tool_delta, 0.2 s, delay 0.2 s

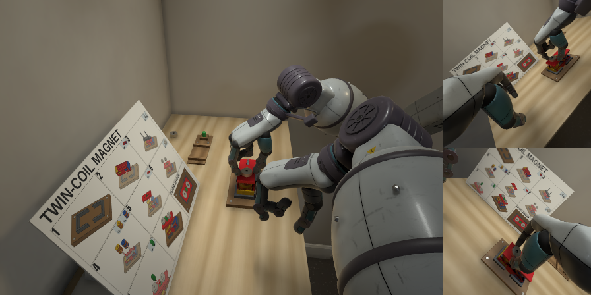R 72 478 645, 0 100 3, -99 0 -13, 16, tips 21 34 153, 23 85 155, 9 55 79. L 116 416 403, -1 100 0, 90 1 -43, 29, tips 22 -24 154, 22 -92 155, 9 -54 92. Base. Camera 570, 0 54 84, 100 0 0

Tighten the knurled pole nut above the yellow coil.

R501501500497503408498t500501500i500499500m500500514 L499500500500500500501t500500500i500500500m500499500 B500500500
